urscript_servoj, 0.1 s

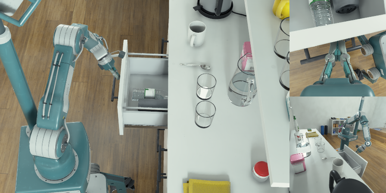R joints -73 55 89 -42 59 117, 278 462 165, 49 -37 -79, -30 -92 25, 0. Base. Camera 278 -744 1698, 6 58 -81, 100 -9 1
servoj([-1.2801, 0.9648, 1.5599, -0.7380, 1.0222, 2.0406])
rq_move(255)
set_base([0.000, 0.000, 0.0000])

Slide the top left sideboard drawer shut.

servoj([-1.1892, 0.9863, 1.5157, -0.7850, 1.0060, 1.9823])
set_base([0.000, 0.000, 0.0003])
